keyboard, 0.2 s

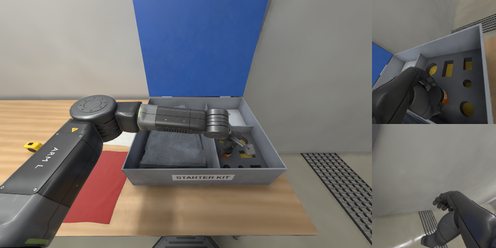R 526 192 271, 20 95 24, 62 -31 73, 78, tips 15 0 124, 21 93 126, 4 93 125, -13 93 122, -27 92 108. L 173 431 301, 0 100 0, -78 0 -62, 37, tips 15 -20 124, 21 -72 125, 4 -72 125, -12 -65 122, -27 -67 109. Base. Head 0 38. Camera 523, 0 69 72, 100 0 0

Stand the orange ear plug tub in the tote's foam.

L> x3 thumb -1 18 4 index 1 -11 3 middle 0 -6 2
